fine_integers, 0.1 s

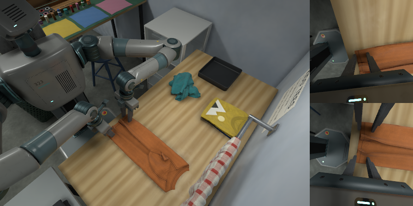R 404 55 801, -1 17 -99, 100 7 0, 38. L 397 178 799, 2 -18 -98, 100 6 0, 39. Base. Camera 844 -40 1608, -41 40 -82, 70 71 0
40420,5524,80146,-20566,-22005,-1780,3814,39714,17762,79862,20550,21867,-1819,3947,0,0,0

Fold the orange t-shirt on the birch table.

40432,5530,79971,-20566,-22004,-1777,3813,39652,17703,79573,20548,21863,-1818,3947,0,-1,0
